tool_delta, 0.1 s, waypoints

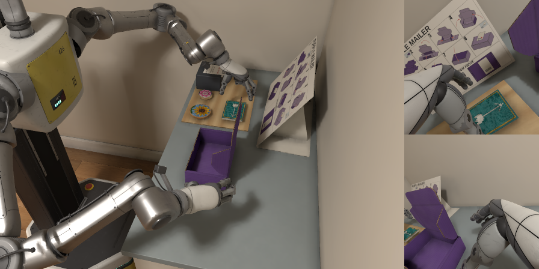R 14 752 612, 9 61 79, 100 -5 -8, 104, tips 9 -10 133, 24 108 136, 7 112 135, -12 108 132. L 129 788 1087, 2 100 -1, -97 2 23, 101, tips 9 7 134, 26 -110 135, 7 -109 135, -11 -43 71. Base. Camera 1689, 0 68 74, 100 1 0

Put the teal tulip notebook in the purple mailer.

R501499500500500500501t500499500i500504498m500501500r500505499 L505500560500500500499t500500500m500500500r500500500 B501500500
